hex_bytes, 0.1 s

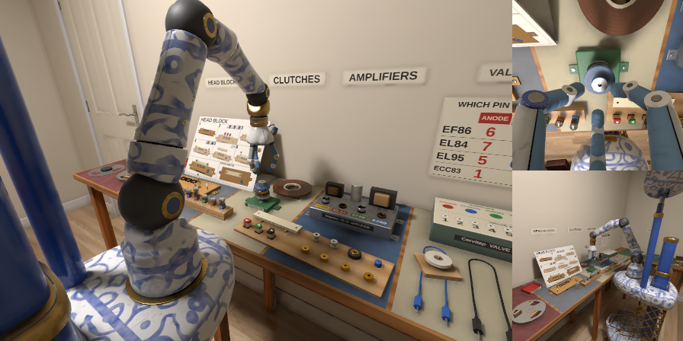R 4 299 811, 0 100 -1, 38 -1 -93, 38, tips 0 -27 147, 23 14 146, -23 14 146. Base. Camera 1220, -2 35 93, 100 4 0

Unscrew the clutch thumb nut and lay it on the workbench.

8027FC8087FB7FD80FBA0800800800800800800800800800800800800
